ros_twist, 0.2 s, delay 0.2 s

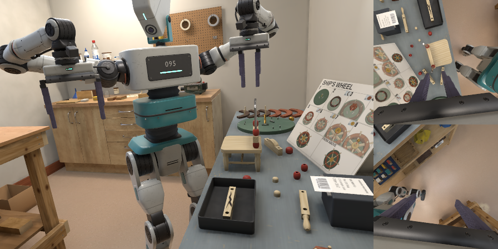R 285 -389 246, 0 0 -100, 0 -100 0, 128. L 414 186 289, 1 0 -100, -77 -63 -1, 39. Base. Camera 1090 -437 392, -86 44 -25, 48 87 -9

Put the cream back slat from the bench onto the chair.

right_twist: {linear: {x: 0.000, y: 0.000, z: 0.000}, angular: {x: 0.00, y: 0.00, z: 0.00}}
right_gripper: {position: 0.128}
left_twist: {linear: {x: -0.125, y: 0.095, z: -0.224}, angular: {x: 0.00, y: 0.01, z: -0.34}}
left_gripper: {position: 0.039}
cmd_vel: {linear: {x: 0.000, y: 0.000}, angular: {z: 0.00}}
